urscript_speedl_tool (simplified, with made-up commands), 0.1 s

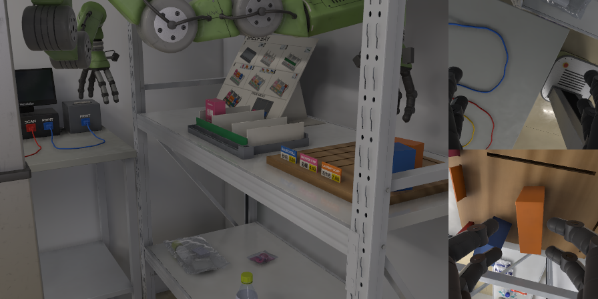R 343 222 1058, -1 97 -26, 78 17 60, 52, tips 18 -34 146, 18 34 146, -18 34 146, -18 -34 146. L -413 277 1659, 0 100 0, 72 0 -69, 126, tips 18 74 147, 18 -74 147, -18 -74 147, -18 74 147. Base. Camera 359, 0 27 96, 100 1 0

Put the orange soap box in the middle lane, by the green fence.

right: speedl(in_tool([-0.046, 0.010, 0.055, 0.00, 0.00, 0.00]), a=5)
right: rq_move(151)
right: set_thumb([0.000, 0.000, 0.000])
right: set_index([0.000, 0.000, 0.000])
right: set_middle([0.000, 0.000, 0.000])
right: set_ring([0.000, 0.000, 0.000])
left: speedl(in_tool([0.000, 0.000, 0.000, 0.00, 0.00, 0.00]), a=5)
left: rq_move(0)
left: set_thumb([0.000, 0.000, 0.000])
left: set_index([0.000, 0.000, 0.000])
left: set_middle([0.000, 0.000, 0.000])
left: set_ring([0.000, 0.000, 0.000])
set_base([0.000, 0.000, 0.00])
